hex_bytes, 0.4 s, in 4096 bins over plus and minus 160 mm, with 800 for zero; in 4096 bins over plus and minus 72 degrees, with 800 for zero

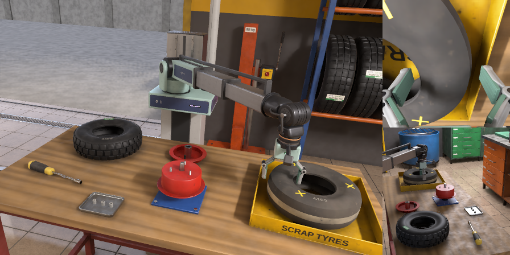R 319 512 815, 0 100 0, -97 0 23, 96. Base. Camera 586, 2 39 92, 100 -5 0

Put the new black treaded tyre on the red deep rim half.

7AE90B45C800800800000800800800
